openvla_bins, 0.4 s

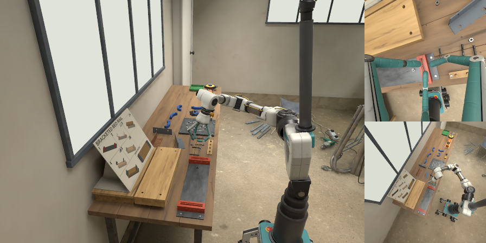R 72 133 1542, -31 89 32, 78 5 63, 22, tips 0 -17 168, 15 9 167, -15 9 167. Base. Camera 907, 0 -90 -43

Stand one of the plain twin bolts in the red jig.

121 163 175 130 187 110 33 128 128 128 128 128 128 128 128 128 128 128 128
